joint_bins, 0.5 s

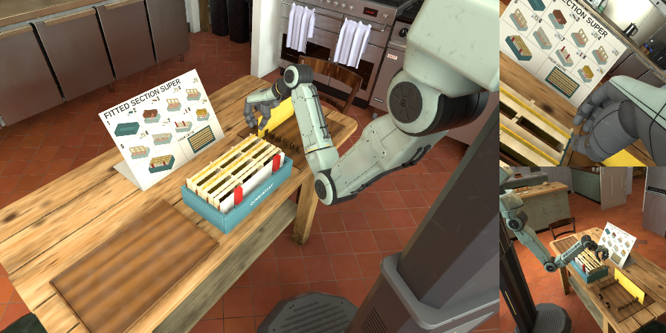R joints -1 17 112 19 -95 -24, 624 98 177, 3 2 -100, 84 54 3, 15, tips 19 39 148, 31 73 150, 8 73 150, -13 48 80. Torso joints 637. Base. Camera -260 447 871, 68 -25 -69, -32 -95 2

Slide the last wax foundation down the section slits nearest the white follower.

158 166 66 141 140 99 32 128 128 128 128 128 128 128 128 128 128 128 128 128 128 128 128
